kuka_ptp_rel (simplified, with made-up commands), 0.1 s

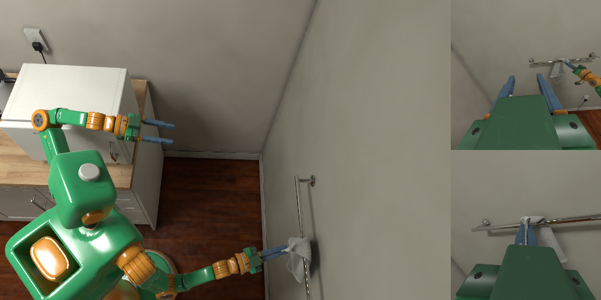R joints 1 13 33 107 -164 24 -164, 462 -444 1144, 89 -46 1, -43 -84 -33, 3. L joints 138 69 -99 128 -84 37 -151, 399 64 1371, 69 -68 -26, -70 -71 -1, 48. Torso joints 930. Camera 101 -410 2286, 37 30 -88, 71 -70 7

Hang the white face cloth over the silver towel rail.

R: PTP_REL {A1 -1.38, A2 -0.82, A3 -0.53, A4 -1.92, A5 0.03, A6 -2.78, A7 -0.17}
R: GRIP(0.0)
